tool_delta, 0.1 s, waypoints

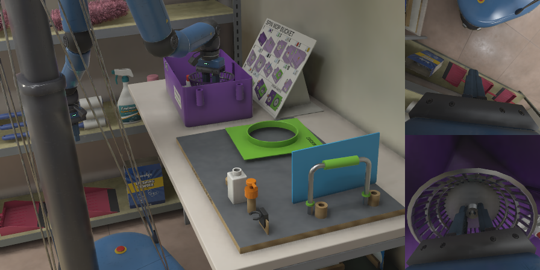R -2 601 1649, 0 100 0, -85 0 53, 27. L -566 817 1768, 0 100 0, -82 0 -57, 0. Base. Camera 1487, -2 43 90, 100 6 0

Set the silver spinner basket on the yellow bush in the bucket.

R498499506501499500473 L500500500500500500500 B500500500
